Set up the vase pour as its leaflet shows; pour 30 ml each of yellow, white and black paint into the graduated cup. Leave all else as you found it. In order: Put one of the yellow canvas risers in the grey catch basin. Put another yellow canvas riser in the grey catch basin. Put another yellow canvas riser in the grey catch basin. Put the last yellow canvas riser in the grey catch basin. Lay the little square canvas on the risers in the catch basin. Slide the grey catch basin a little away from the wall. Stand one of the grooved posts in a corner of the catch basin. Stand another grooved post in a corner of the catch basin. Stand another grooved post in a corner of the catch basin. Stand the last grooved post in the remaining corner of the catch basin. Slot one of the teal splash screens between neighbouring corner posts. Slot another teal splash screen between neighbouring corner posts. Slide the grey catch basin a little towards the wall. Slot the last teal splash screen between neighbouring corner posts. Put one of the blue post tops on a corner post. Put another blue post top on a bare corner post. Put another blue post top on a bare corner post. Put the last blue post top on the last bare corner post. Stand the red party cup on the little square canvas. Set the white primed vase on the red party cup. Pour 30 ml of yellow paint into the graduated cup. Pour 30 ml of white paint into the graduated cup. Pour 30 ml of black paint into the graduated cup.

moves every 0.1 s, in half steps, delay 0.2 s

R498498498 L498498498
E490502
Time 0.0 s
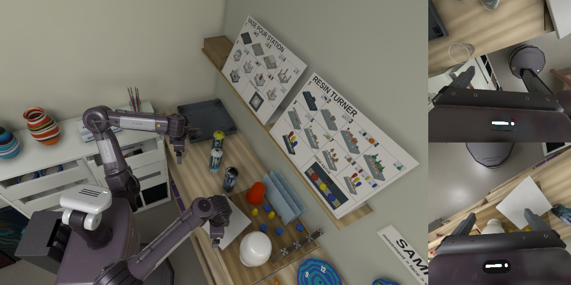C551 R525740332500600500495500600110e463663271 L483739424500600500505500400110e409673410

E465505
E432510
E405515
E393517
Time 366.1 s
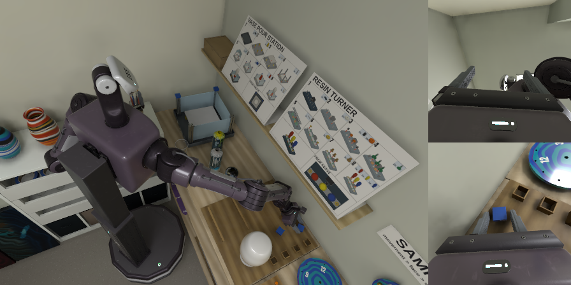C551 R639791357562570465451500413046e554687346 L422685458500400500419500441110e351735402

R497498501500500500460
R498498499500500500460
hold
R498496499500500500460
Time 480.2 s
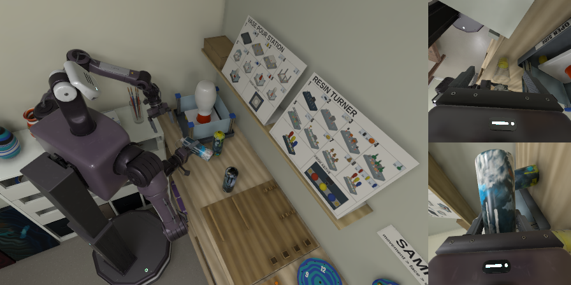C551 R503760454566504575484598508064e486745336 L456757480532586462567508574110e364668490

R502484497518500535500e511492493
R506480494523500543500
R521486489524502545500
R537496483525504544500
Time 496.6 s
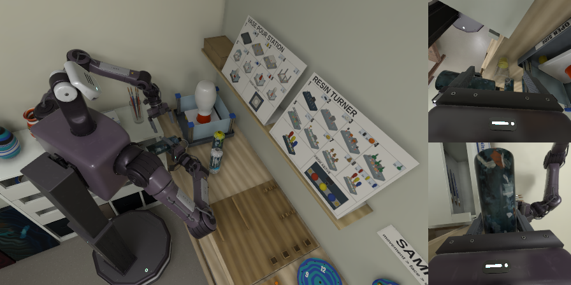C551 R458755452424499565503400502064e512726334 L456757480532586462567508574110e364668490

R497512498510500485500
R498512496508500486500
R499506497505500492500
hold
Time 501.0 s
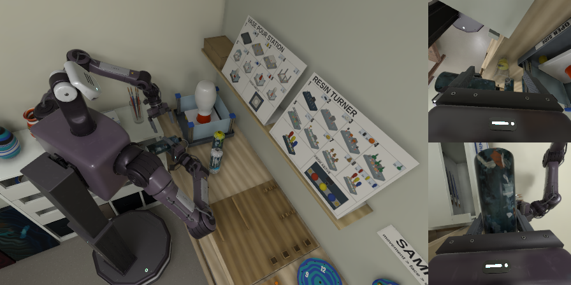C551 R458755452424499565505400504064e512726333 L456757480532586462567508574110e364668490

hold
hold
hold
hold
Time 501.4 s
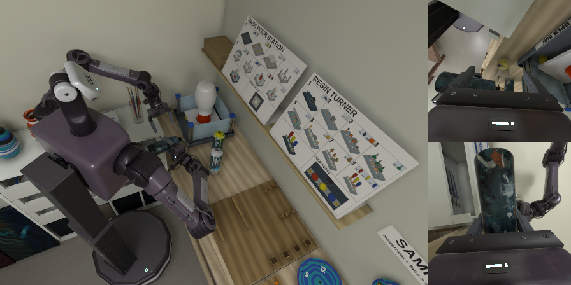C551 R458755452424499565505400504064e512726333 L456757480532586462567508574110e364668490

hold
hold
R498496499499500502500
hold
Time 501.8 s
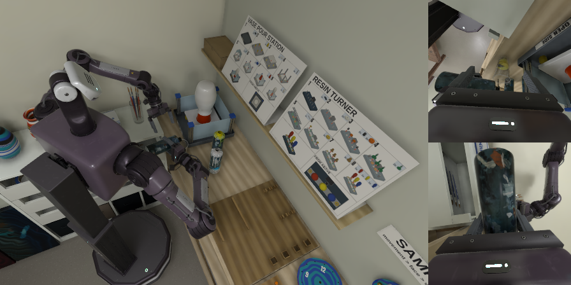C551 R458755452424499565505400504064e511726333 L456757480532586462567508574110e364668490

hold
hold
hold
hold
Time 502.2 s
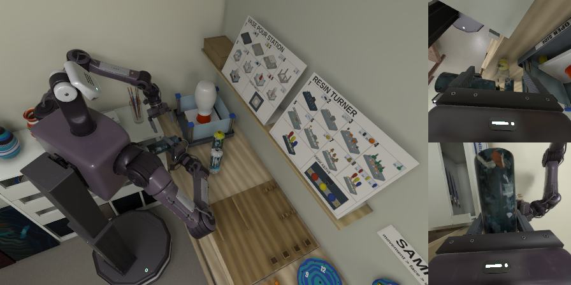C551 R458755453424498565505400504064e511727333 L456757480532586462567508574110e364668490

hold
hold
hold
hold
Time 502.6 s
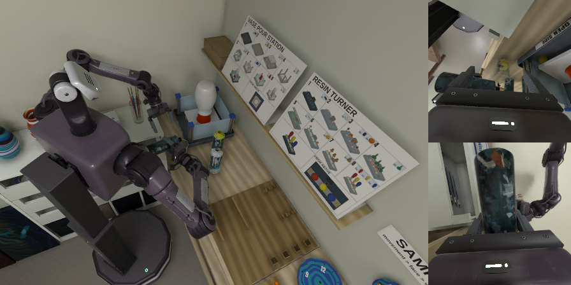C551 R458755453424498565506400504064e511727333 L456757480532586462567508574110e364668490

hold
hold
hold
R497504498504500493500
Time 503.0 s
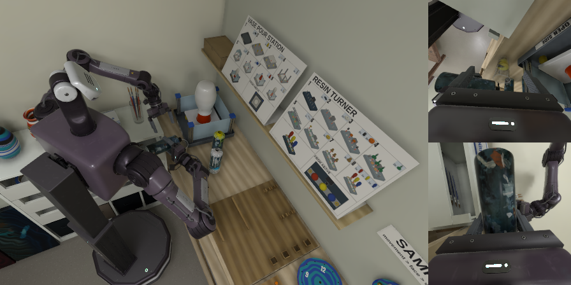C551 R458755453424498565506400504064e511727333 L456757480532586462567508574110e364668490

R497510498507500488500
R497512498511500486500
R497510498511500486500
R497506498505500492500
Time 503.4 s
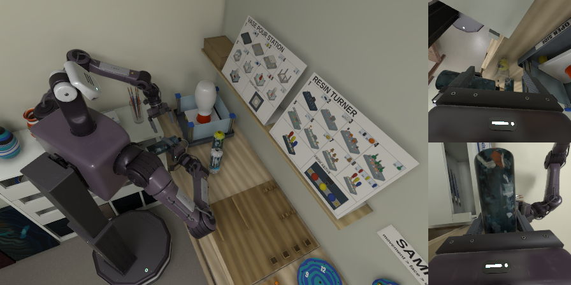C551 R458756452424500565501400501064e512726334 L456757480532586462567508574110e364668490

hold
hold
hold
hold
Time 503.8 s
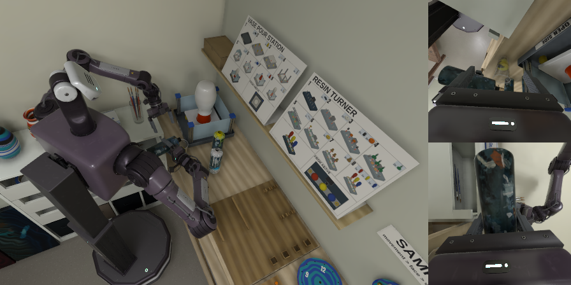C551 R458758452424502565494400496064e512726334 L456757480532586462567508574110e364668490

hold
hold
hold
hold
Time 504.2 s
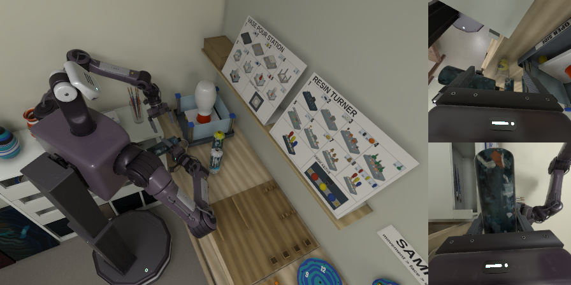C551 R458758452424502565494400496064e512726334 L456757480532586462567508574110e364668490

hold
hold
hold
hold
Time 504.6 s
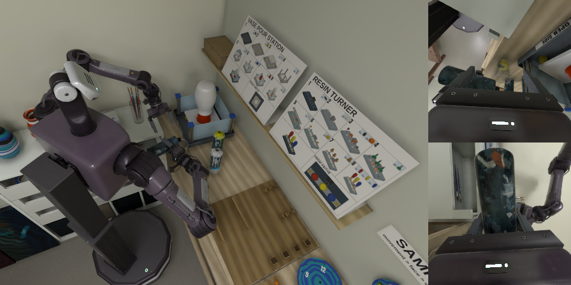C551 R458758452424502565494400496064e512726334 L456757480532586462567508574110e364668490

hold
hold
hold
R498500499504500493500
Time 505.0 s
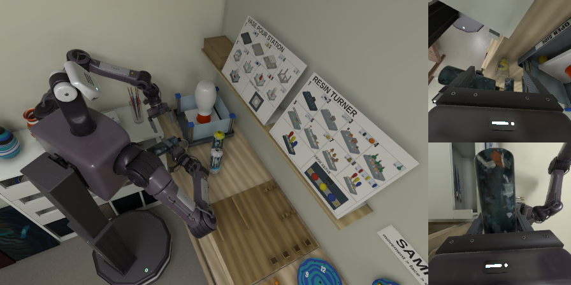C551 R458758452424502565494400496064e512726334 L456757480532586462567508574110e364668490

R497502498508500486500
R497502498513500480500
R497502498519500474500
R498494496524500465500
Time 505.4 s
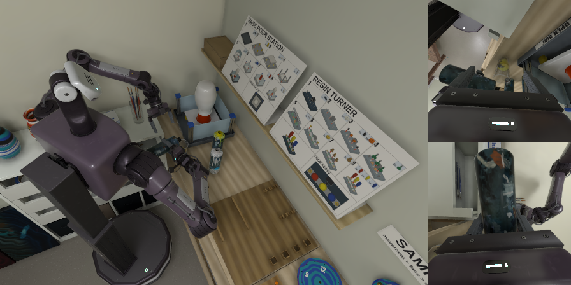C551 R458758452424504565489401493064e513725334 L456757480532586462567508574110e364668490

R501488494525504459500
R514486481522516457500
R527488465517530461500e515428441
R540492452514540466500
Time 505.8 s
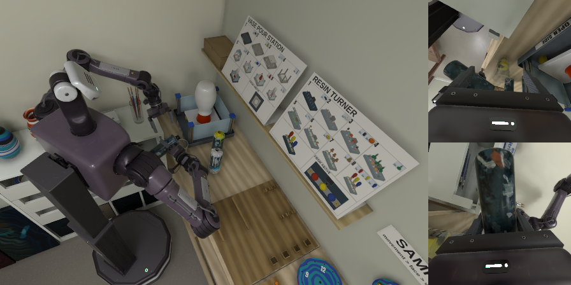C551 R458758452427512567464410477064e515721332 L456757480532586462567508574110e364668490

R552496447510546469500
R563500448505548470500
R573504451501550468500
R582506455500550467500
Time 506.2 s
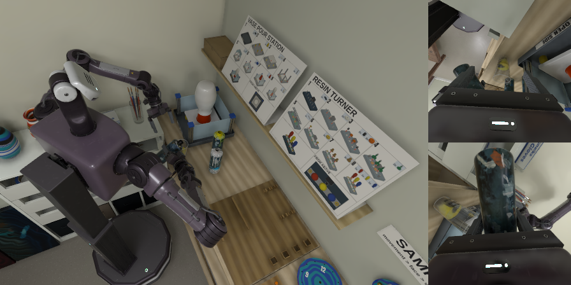C551 R467756443454522586434427483064e519702320 L456757480532586462567508574110e364668490

R592506454500548467500
R598506453497548467500
R604508454495548466500
R612508457494548468500
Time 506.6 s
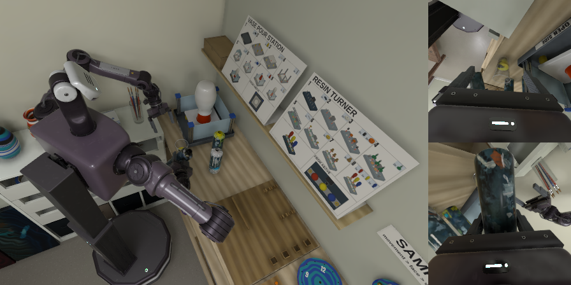C551 R486758432495528596416447511064e523689320 L456757480532586462567508574110e364668490

R615508459493546470500
R618506463492544471500
R620506466488542474500
R620504471489540476500
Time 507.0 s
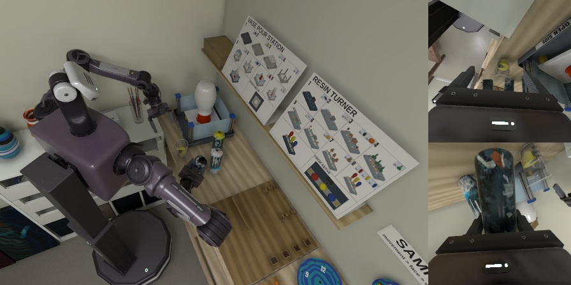C551 R510760423535530589415469543064e520691317 L456757480532586462567508574110e364668490

R619502475488538478500
R610500479487534483500
R598498483490530486500
R570510490492520490500
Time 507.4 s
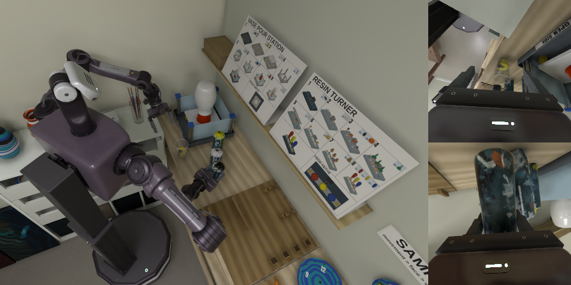C551 R536761417564528571428490569064e517696314 L456757480532586462567508574110e364668490

R539524494494512494500
R515530495
R501528498
R496516500
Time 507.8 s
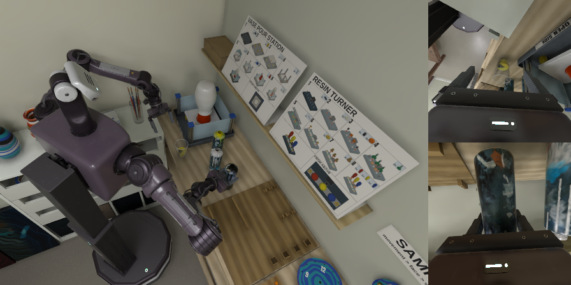C551 R553764414577527558440500580064e513703313 L456757480532586462567508574110e364668490

hold
hold
R498496499
hold
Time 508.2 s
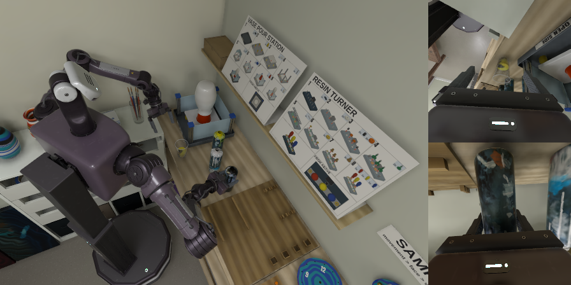C551 R553769414577527558440500580064e511708313 L456757480532586462567508574110e364668490

R498498499
R498502499
R497506498
R496506500
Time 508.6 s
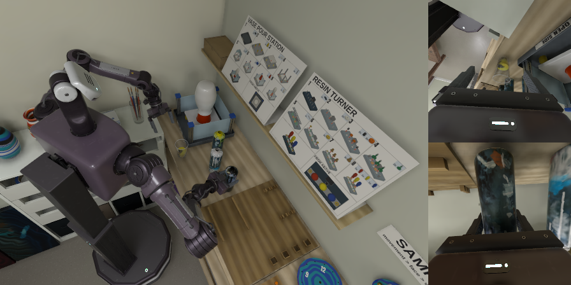C551 R553769414577527558440500580064e511708313 L456757480532586462567508574110e364668490

hold
hold
hold
R497498498500500500531
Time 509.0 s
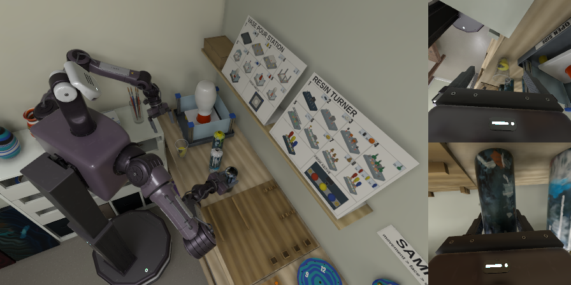C551 R553770414577526558440500580064e510709313 L456757480532586462567508574110e364668490

R497500498
hold
hold
hold
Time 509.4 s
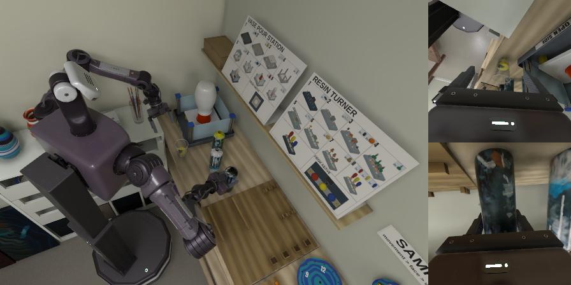C551 R553770414577526558440500580064e510709313 L456757480532586462567508574110e364668490

hold
hold
hold
R484492488 L493484496
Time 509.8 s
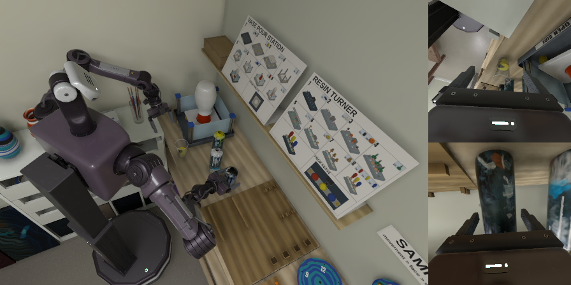C551 R553770414577527558440500580095e510709313 L456757480532586462567508574110e364668490

R468486475e503484495 L491466492
R452480463e503480492 L488446485
R444476458e498480487 L487434483
R443470462e496484488 L486436484
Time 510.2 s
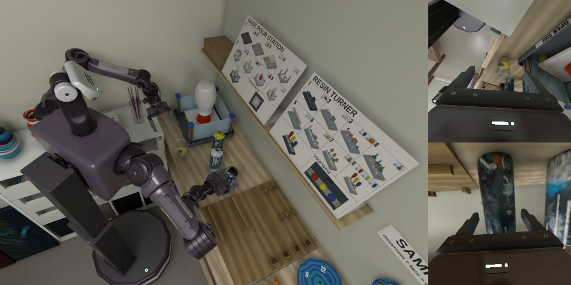C551 R550769412577527558440500580095e510707312 L456754479532587462567508574110e362667490

R450468471e495488490 L489446488
R463474479e493494493 L491462492
R477480488e489498491 L494474494
R487490494
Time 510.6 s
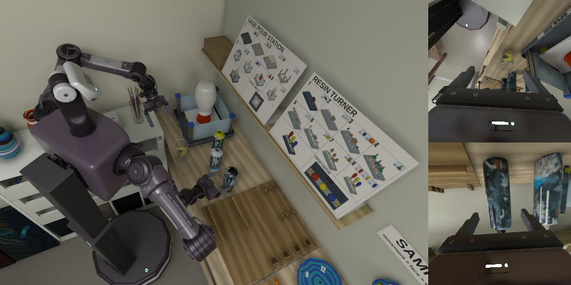C551 R538763403577527558440500580095e510702309 L453740476533587462567507574110e357661489

L497496498
hold
hold
hold
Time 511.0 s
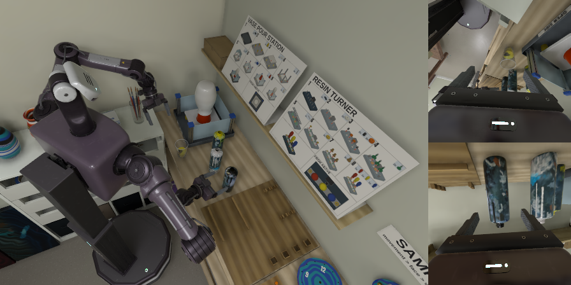C551 R535761402577527558440500580095e509702308 L453737476532586462567508574110e356660488

hold
hold
hold
hold
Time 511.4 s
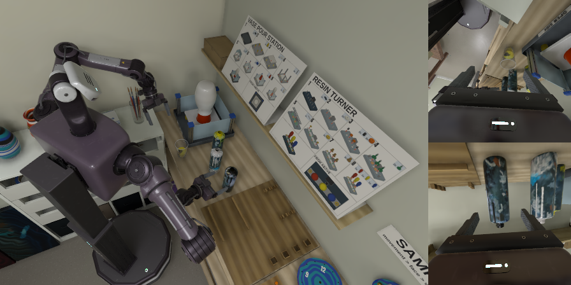C551 R535761402577527558440500580095e509702308 L453737476532586462567508574110e356659488

hold
hold
hold
hold
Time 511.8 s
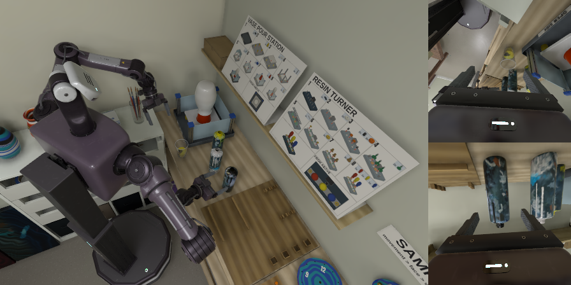C551 R535761402577527558440500580095e509702308 L453737476532586462567508574110e356659488

hold
hold
hold
hold
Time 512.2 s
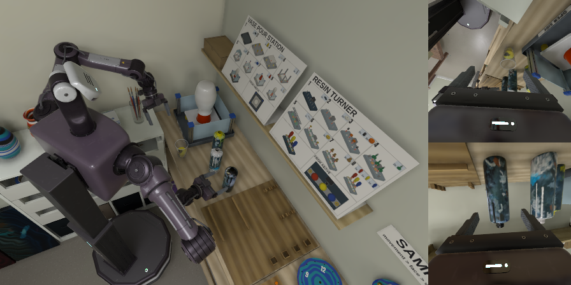C551 R535761402577527558440500580095e509702308 L453737476532586462567508574110e356660488

hold
hold
hold
hold
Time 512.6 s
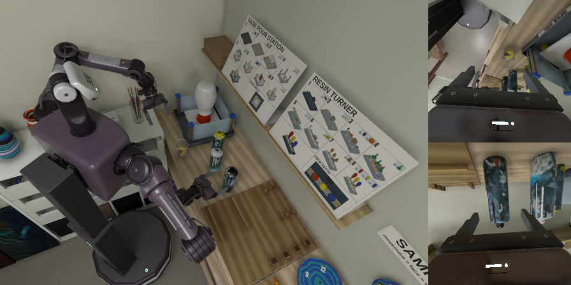C551 R535761402577527558440500580095e509702308 L453737476532586462567508574110e356660488

done
